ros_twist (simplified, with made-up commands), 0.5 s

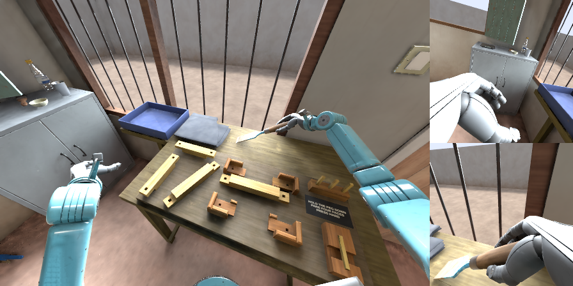R 664 -410 148, 33 58 -75, 87 -49 0, 27, tips 15 25 124, 21 68 126, 4 66 124. L 506 302 188, 79 -21 -58, -25 -97 0, 49, tips 15 -15 125, 21 -79 126, 4 -79 125. Base. Head -9 43. Camera 148 -13 574, 72 -11 -68, -15 -99 0

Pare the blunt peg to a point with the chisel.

right_twist: {linear: {x: 0.062, y: 0.109, z: 0.115}, angular: {x: -0.40, y: 0.23, z: 0.00}}
right_gripper: {position: 0.012}
right_thumb: {thumb_x: 0.002, thumb_y: 0.000, thumb_z: 0.000}
right_index: {index_x: 0.000, index_y: 0.000, index_z: 0.000}
right_middle: {middle_x: 0.000, middle_y: 0.000, middle_z: 0.000}
left_twist: {linear: {x: 0.000, y: 0.000, z: 0.000}, angular: {x: 0.00, y: 0.00, z: 0.00}}
left_gripper: {position: 0.050}
left_thumb: {thumb_x: 0.000, thumb_y: 0.000, thumb_z: 0.000}
left_index: {index_x: 0.000, index_y: 0.000, index_z: 0.000}
left_middle: {middle_x: 0.000, middle_y: 0.000, middle_z: 0.000}
cmd_vel: {linear: {x: 0.000, y: 0.000}, angular: {z: 0.000}}
head: {pan: 0.00, tilt: 0.00}
